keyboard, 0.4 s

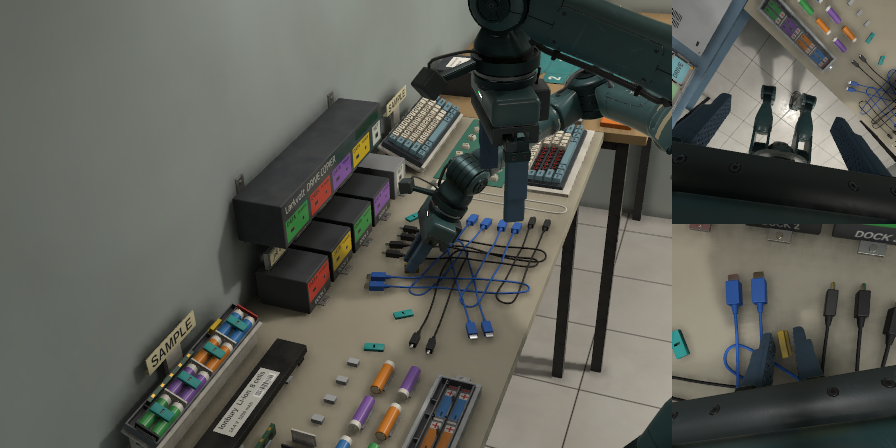R 79 892 1303, -50 86 0, 0 1 100, 22. L 149 450 801, 0 100 0, -6 0 100, 110. Base. Camera 915, -4 52 85, 100 7 0

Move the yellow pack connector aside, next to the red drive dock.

R> a1 f5 w1
